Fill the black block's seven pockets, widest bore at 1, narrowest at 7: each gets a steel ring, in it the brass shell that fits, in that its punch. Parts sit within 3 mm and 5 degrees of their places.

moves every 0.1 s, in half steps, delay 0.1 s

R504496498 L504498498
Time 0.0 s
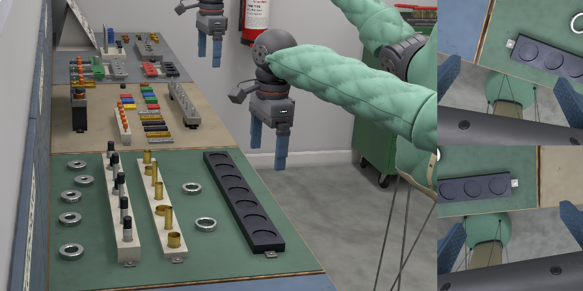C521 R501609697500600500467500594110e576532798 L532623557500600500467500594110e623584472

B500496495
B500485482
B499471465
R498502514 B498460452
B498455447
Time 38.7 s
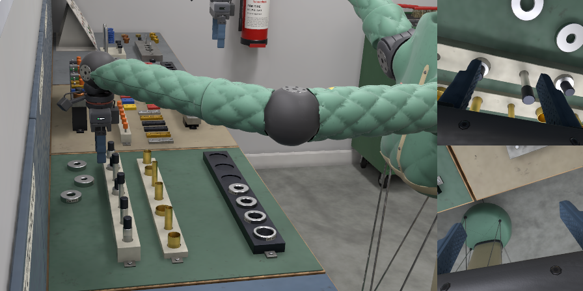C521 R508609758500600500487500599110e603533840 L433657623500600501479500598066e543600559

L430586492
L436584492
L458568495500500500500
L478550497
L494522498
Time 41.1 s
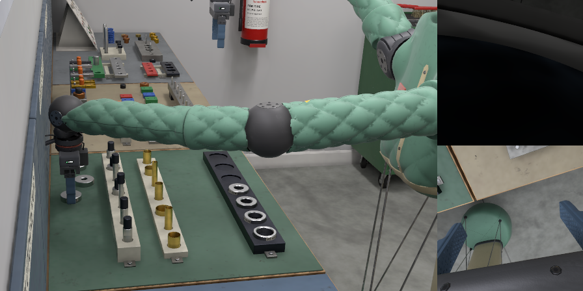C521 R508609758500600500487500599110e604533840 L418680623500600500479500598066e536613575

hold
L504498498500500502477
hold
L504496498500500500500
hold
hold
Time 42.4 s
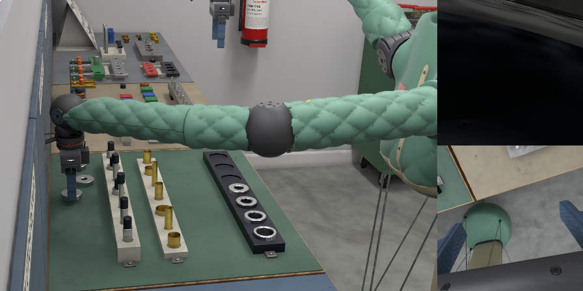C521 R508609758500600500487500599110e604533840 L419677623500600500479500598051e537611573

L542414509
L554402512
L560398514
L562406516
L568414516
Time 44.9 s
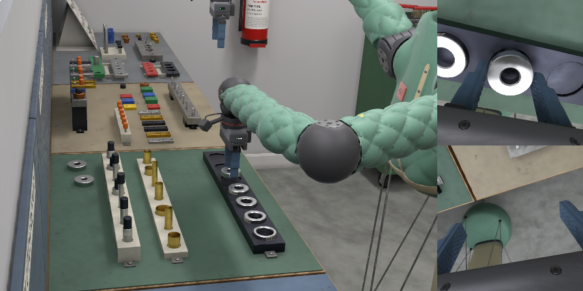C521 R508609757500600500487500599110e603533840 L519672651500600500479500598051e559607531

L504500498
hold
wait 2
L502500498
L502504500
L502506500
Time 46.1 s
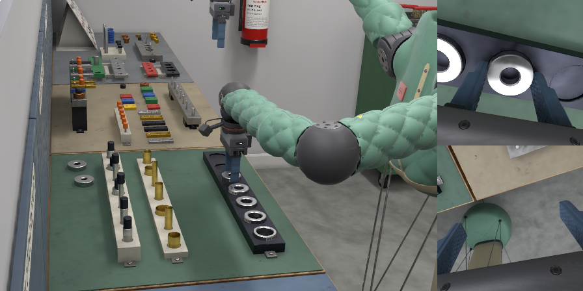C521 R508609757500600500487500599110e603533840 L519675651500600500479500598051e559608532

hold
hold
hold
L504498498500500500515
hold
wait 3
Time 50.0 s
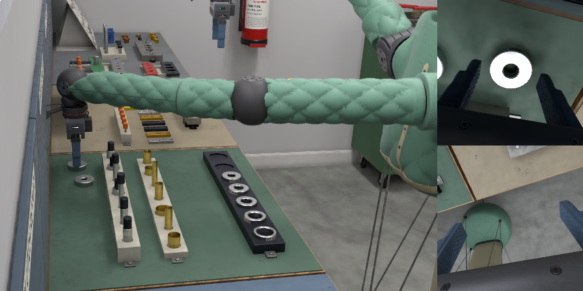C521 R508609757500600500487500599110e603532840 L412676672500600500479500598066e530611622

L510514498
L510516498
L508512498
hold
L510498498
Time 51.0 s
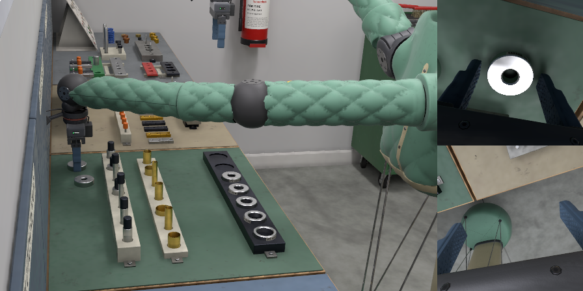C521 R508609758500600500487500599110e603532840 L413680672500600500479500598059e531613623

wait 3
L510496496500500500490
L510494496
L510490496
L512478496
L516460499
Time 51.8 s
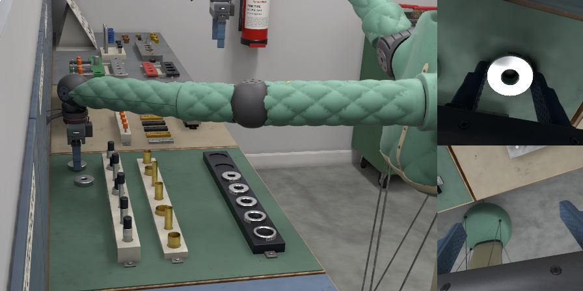C521 R508609758500600500487500599110e603532840 L413680672501600500479500598051e531613623

L526432497
L542406497
L552394494
L562402496
L578428499
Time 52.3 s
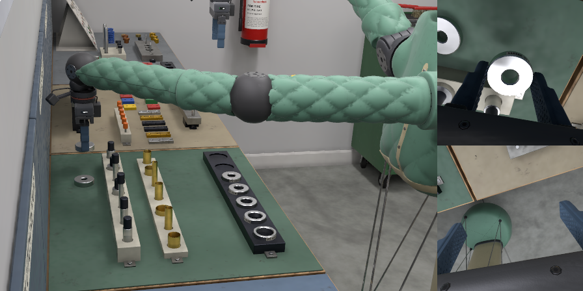C521 R508609757500600500487500599110e603532840 L421661671500600500479500598051e531601602

L596456499
L610484496
L614494496
L618506496e518504429
L618514498
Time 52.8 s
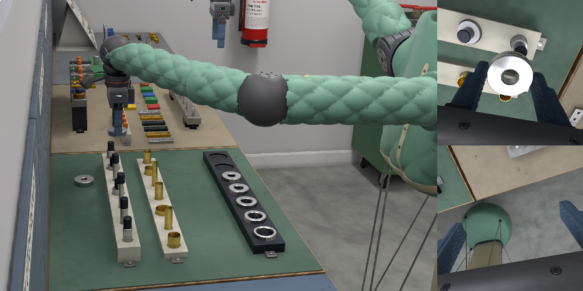C521 R508609757500600500487500599110e603533840 L447654671500600500479500598051e536598577

L616518498
L614520498
L616522496
L616522496
L614522496
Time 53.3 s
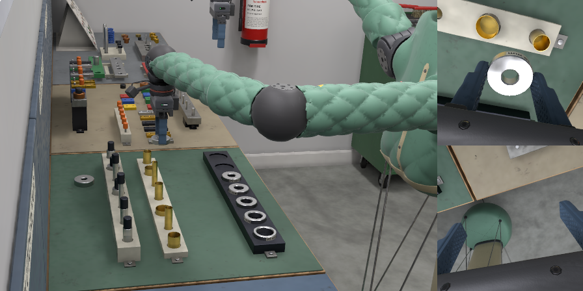C521 R508609758500600500487500599110e603533840 L476659670500600500479500598051e542600560

L618524496500500500500
L616524496
L616524498e515518468
L602526499e511518476
L586532497e509518484
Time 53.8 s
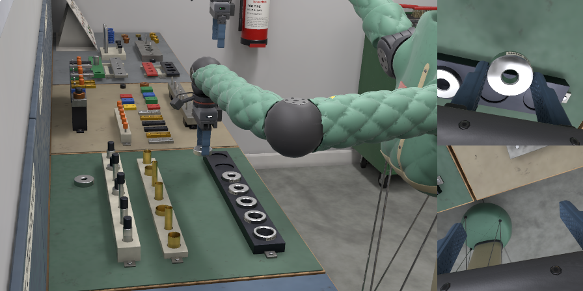C521 R508609758500600500487500599110e603532840 L505666670499600500479500598051e547603550

L554530498
L528522499
L510512498
L506506498
hold
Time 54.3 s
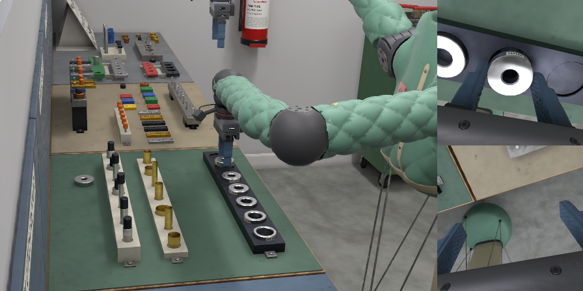C521 R508609758500600500487500599110e603533840 L515673670500600500479500598051e548606548

hold
hold
hold
L502500498
L502506498
L502508498
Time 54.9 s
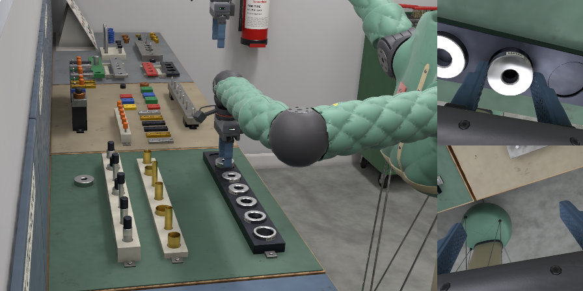C521 R508609758500600500487500599110e603533840 L515673670500600500479500598051e548607548

L502506500
L502504500
hold
L502498498
hold
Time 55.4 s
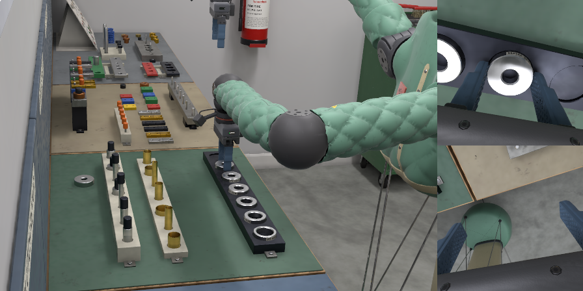C521 R508609758500600500487500599110e603533840 L515675670500600500479500598051e548608549

hold
hold
L502498498500500500515
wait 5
L500482498
L492466496
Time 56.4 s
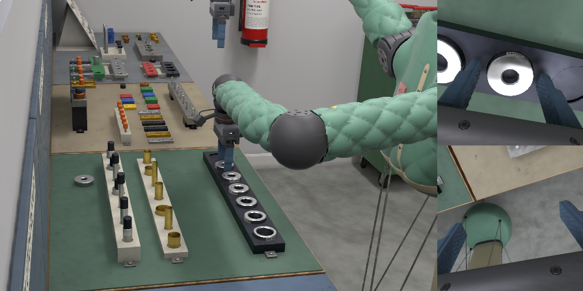C521 R508609758500600500487500599110e603533840 L515676670500600500479500598066e548607548

L466454489
L439452482
L415460477
L401474473
L393478473
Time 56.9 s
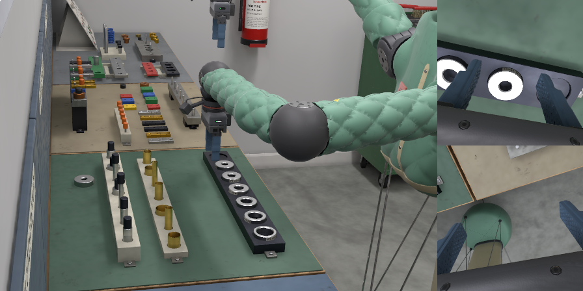C521 R508609758500600500487500599110e603533840 L501666666500600500479500598066e547603549

L393478471e485496528
L395478473e485492530
L395478473e481496537
L395480471e479498543
L395478471
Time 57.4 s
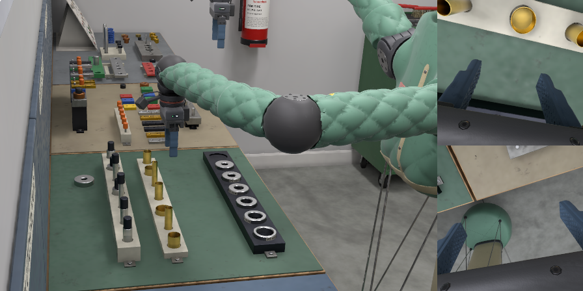C521 R508609758500600500487500599110e603533840 L475662660501600500479500598066e545601554

L393482471
L393476473
L395484473
L395496473
L403522475
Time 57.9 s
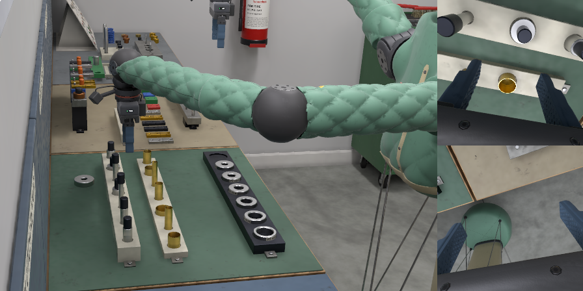C521 R508609758500600500487500599110e603533840 L445657652501600500479500598066e539600569

L415552477
L427572480
L437576482
L456562487
L478542493
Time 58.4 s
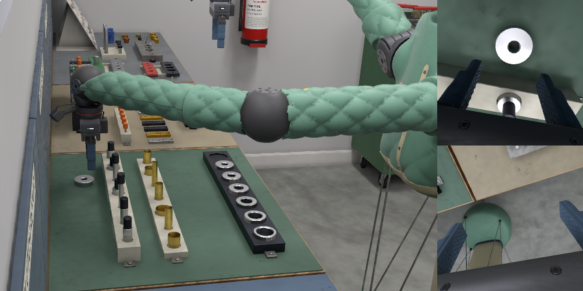C521 R508609758500600500487500599110e603533840 L425670647501600500479500598066e534607582

L494520498
L502506498
hold
hold
L504508500
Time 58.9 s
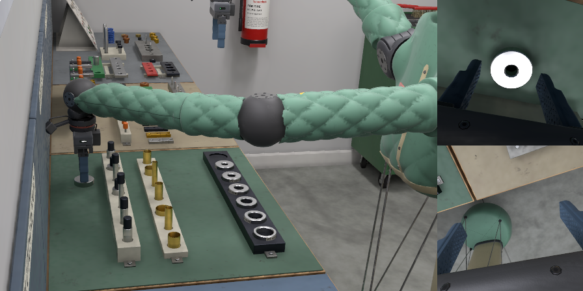C521 R508609757500600500487500599110e603533840 L422676646500600500479500598066e534610585

L504516502
L504518502
L502510500
L504504498
hold
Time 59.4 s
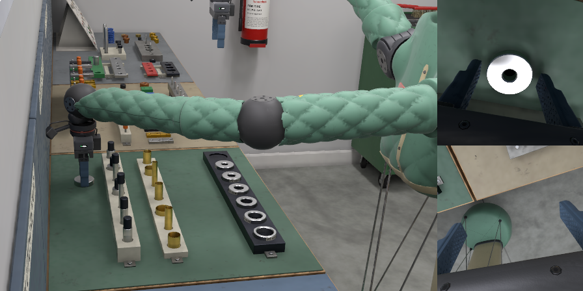C521 R508609758500600500487500599110e603533840 L422680647500600500479500598066e534612585

hold
L502496498
L502496498500500500477
hold
hold
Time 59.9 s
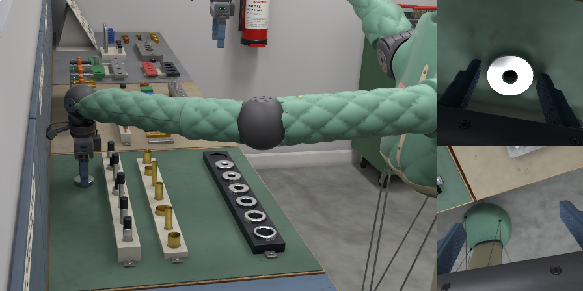C521 R508609758500600500487500599110e603533840 L422680647500600500479500598066e534613585

hold
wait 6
L504492498
L506480500
L508462500
L518432505
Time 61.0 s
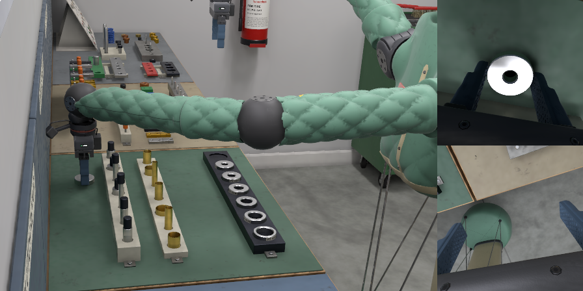C521 R508609758500600500487500599110e603533840 L423677647500600500479500598052e534611584

L528408511
L542402515
L553414524
L573444530
L589474541
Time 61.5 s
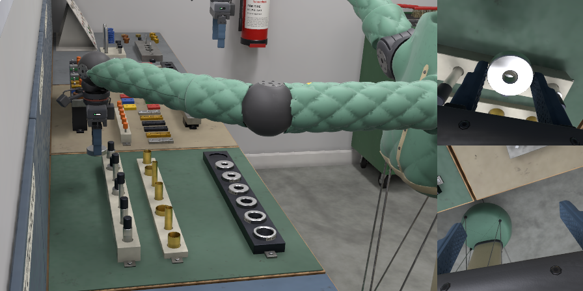C521 R508609758500600500487500599110e603533840 L434657652499600500479500598052e536600576

L601496545
L603502545e507504478
L605508545e507508480
L605510547e504512486
L603514547e502516492
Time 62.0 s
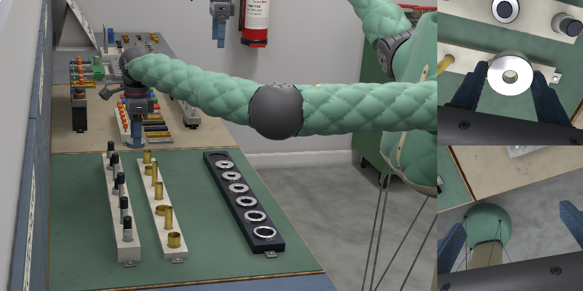C521 R508609758500600500487500599110e603533840 L459658664499600500479500598052e540600565

L605518547e502516494
L605518545e500518498
Re484502491 L603514545e498514502
L605516547e496514510
L605518547e496520510
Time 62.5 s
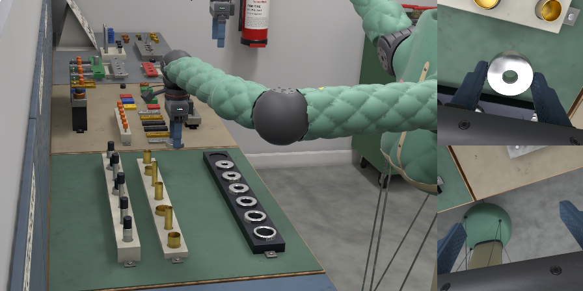C521 R508609758500600500487500599110e603533840 L486664677500600500479500598052e541602563

L601512547e494516514
L601516545e493516516
L587522539e491518520
L571530530e491522522
L545526519
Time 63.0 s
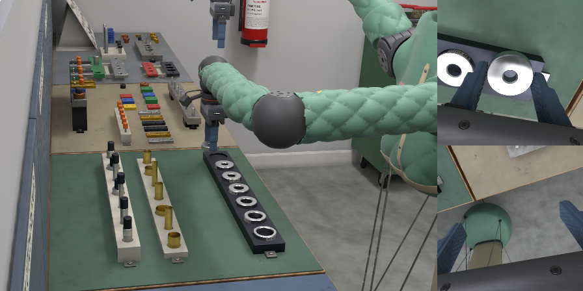C521 R508609758500600500487500599110e603533840 L508669687500600500479500598052e540604565

L524520509
L508510502
L504504500
hold
hold
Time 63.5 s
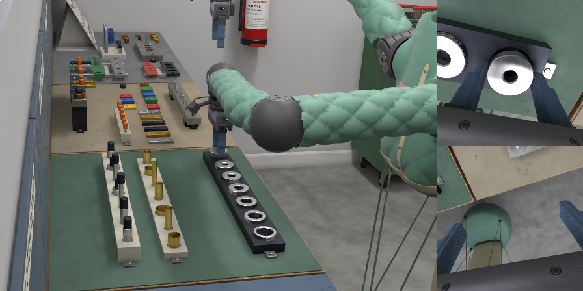C521 R508609757500600500487500599110e603533840 L511673689500600500479500598052e539606566

L502496498
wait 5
L502494498
hold
hold
L502496498
L502498498
L502502498
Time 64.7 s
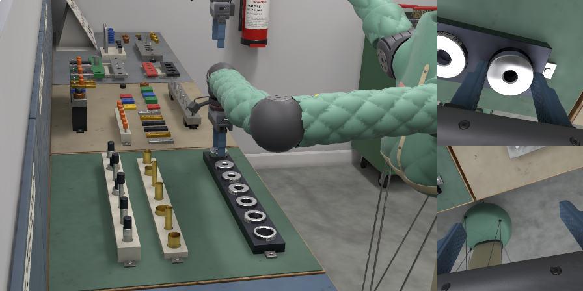C521 R508609758500600500487500599110e603533840 L511673689500600500479500598052e539606566

L502506498
L502508498
L502506498
L502502498
hold
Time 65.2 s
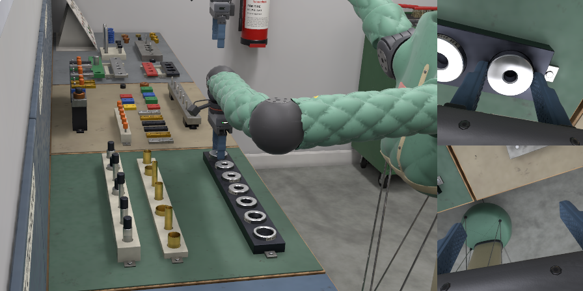C521 R508609758500600500487500599110e603533840 L511675689500600500479500598052e539608566

hold
L502498498500500500511
hold
hold
hold
hold
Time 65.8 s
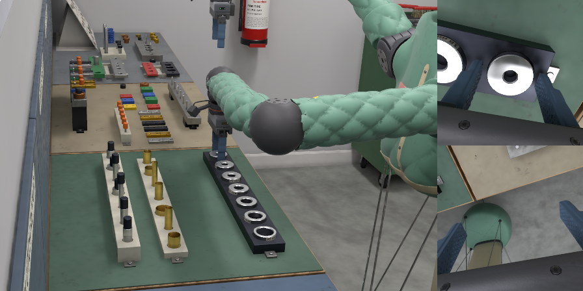C521 R508609758500600500487500599110e603533840 L511676689500600500479500598063e539608566

hold
L502482498
L500464492
L493448474
L484446451
L472458423
L465474403
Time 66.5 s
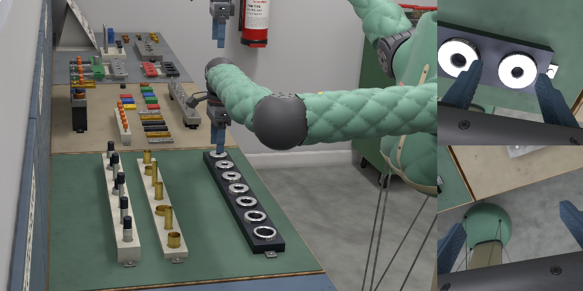C521 R508609758500600500487500599110e603533840 L508666682500600500479500598063e543602558

L461484393
L463488397
L461490393e538498435
L461490393e538500439
Re484498493 L461490397e538500445
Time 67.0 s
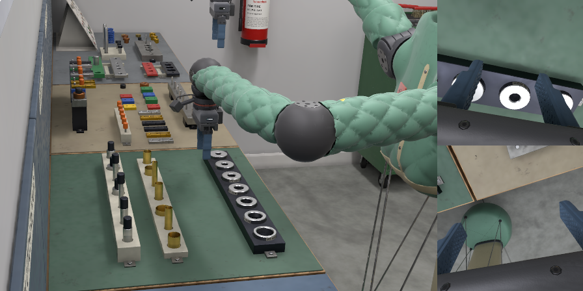C521 R508609757500600500487500599110e603533840 L499663658500600500479500598063e551602543

L461492393e538504447
L461494393e536504453
L461490395e538502453
L463492395e531502463
L461492393
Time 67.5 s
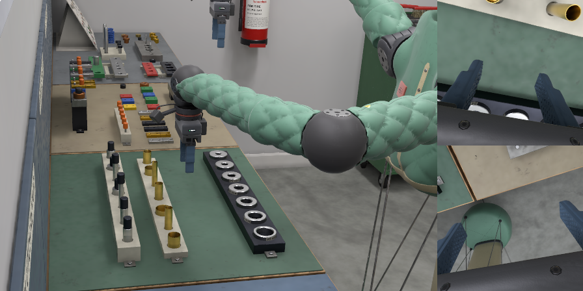C521 R508609757500600500487500599110e603534840 L488662628500600500479500598063e564601525

L461494397
L465510401
L473532421
L480554443
L489556468
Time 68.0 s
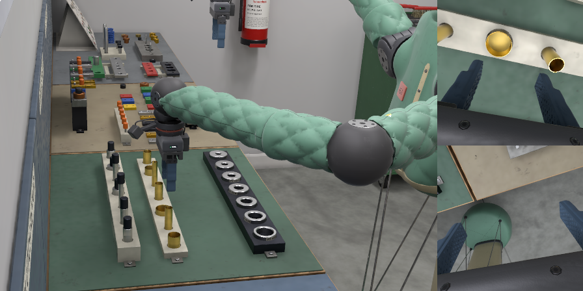C521 R508609757500600500487500599110e603533841 L479666604500600500479500598063e571604518

L497542484
L500522494
hold
hold
L504498498
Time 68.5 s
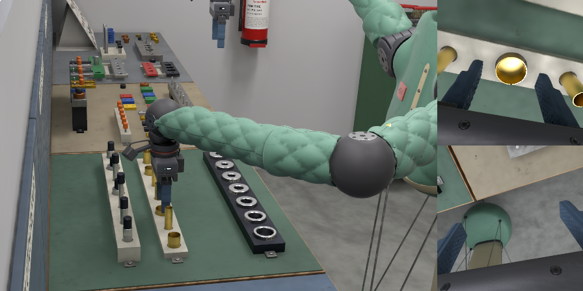C521 R508609758500600500487500599110e603533841 L477673601500600500479500598063e572607518

hold
hold
L502506500
L502514500
L502516500e492506508
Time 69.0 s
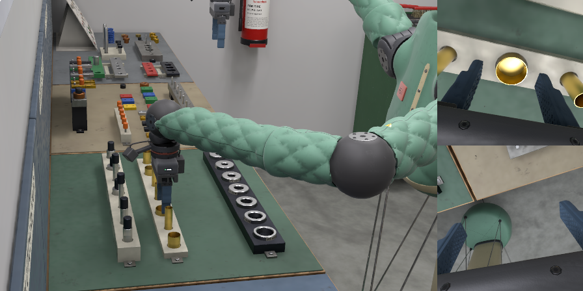C521 R508609757500600500487500599110e603533841 L477675601500600500479500598063e572608518

Re484496489 L502512498
Le492504508
Re482488491
Le494516506
Re482486489
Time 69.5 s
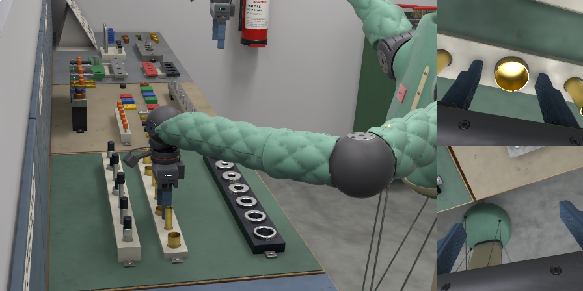C521 R508608757500600500487500599110e603534840 L477676601500600500479500598063e572607518

Le494516508
Re482486491
Le492512508
hold
hold
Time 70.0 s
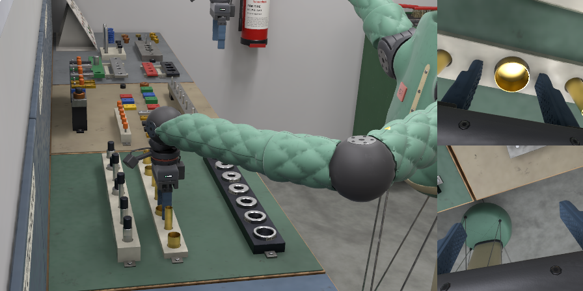C521 R508609757500600500487500599110e603534841 L477677601500600500479500598063e572609518

L504498500502500500469
hold
hold
hold
hold
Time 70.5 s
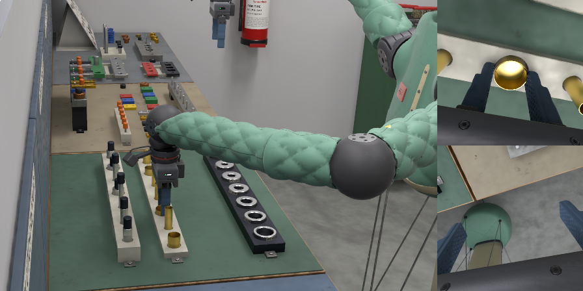C521 R508609758500600500487500599110e603534840 L477677601500600500479500598037e572608518

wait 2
L502498498500500500494
hold
L502496498
L504492498
L504482498
L506468496
L520452491
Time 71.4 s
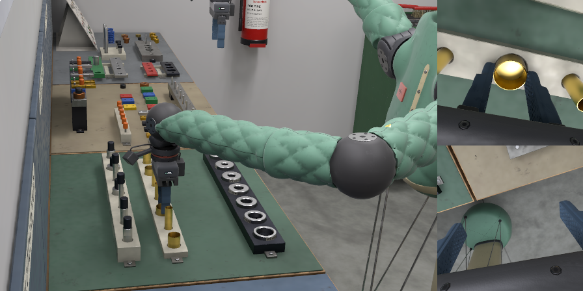C521 R508609758500600500487500599110e603534841 L478675601500600500479500598037e572607517

L539442481
L565450470
L585466459
L598476453e568494446
Re482494489 L595482455e570492450
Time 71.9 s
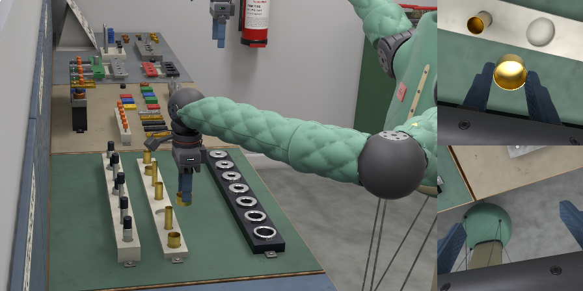C521 R508609757500600500487500599110e603533841 L495664593500600500479500598037e586603506

L595488455
L599492455
L599490455
L602496453
L600502453
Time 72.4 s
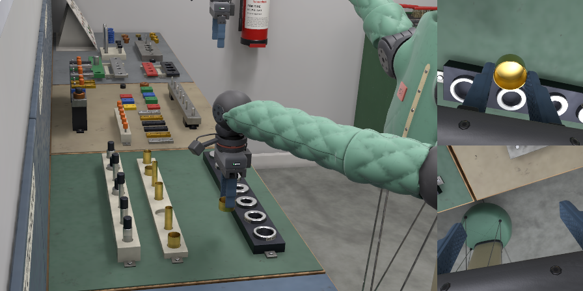C521 R508609757500600500487500599110e603533840 L517662583500600500479500598037e604602495

L591506457e579502469
L575520466
L551530478
L528532487
L510518496
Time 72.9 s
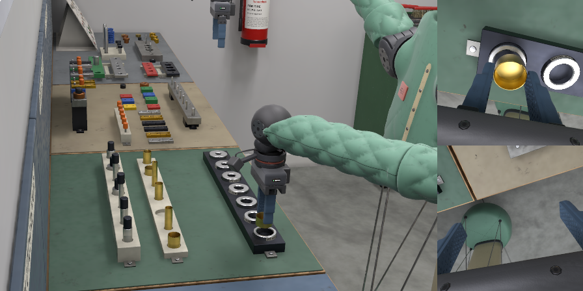C521 R509609757500600500487500599110e603533840 L536667575500600500479500598037e625604486

L504506500
hold
L502496500
hold
hold
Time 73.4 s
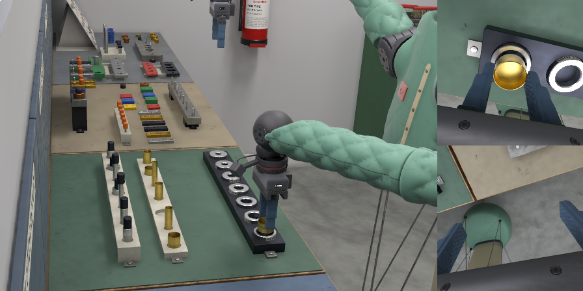C521 R508609757500600500487500599110e603533840 L536669574500600500479500598037e626605486

hold
L500498502
hold
L502498502
hold
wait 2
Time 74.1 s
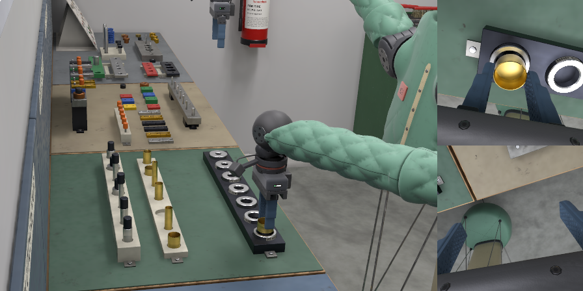C521 R508609757500600500487500599110e603533840 L536669575500600500479500598037e626605486

L502500500
L502502500
L502506500
L502508500
L502512500
L502512500
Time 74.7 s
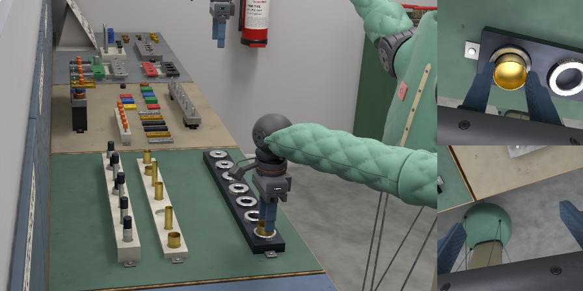C521 R508609757500600500487500599110e603533840 L536671574500600500479500598037e626606486

L502510502
L502506502
hold
L502498500
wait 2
L502498500500500500511
hold
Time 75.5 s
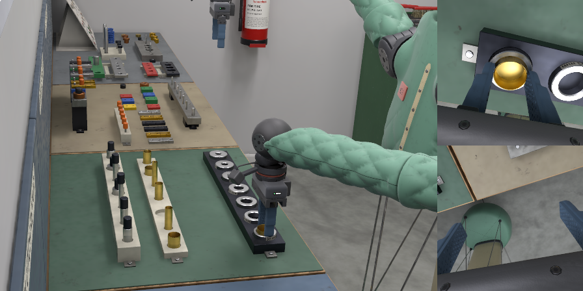C521 R508609757500600500487500599110e603533840 L536673575500600500479500598037e625606486

hold
hold
hold
hold
L500480502
L496464508
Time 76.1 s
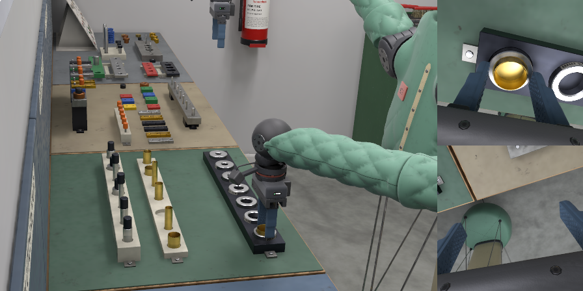C521 R508609757500600500487500599110e603533840 L536673575500600500479500598048e625606486

L479452527
Re488496492 L460452551e425482528
L442462572e397484541
L431474586e384490550
L429484590e384494556
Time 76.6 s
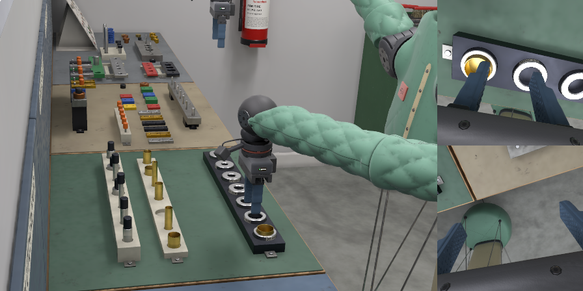C521 R508609757500600500487500599110e602533840 L524663588500600500479500598048e607603493

L429484588e386494564
L431484588500500502500e394494565
L429484590
L429484590
L429488586
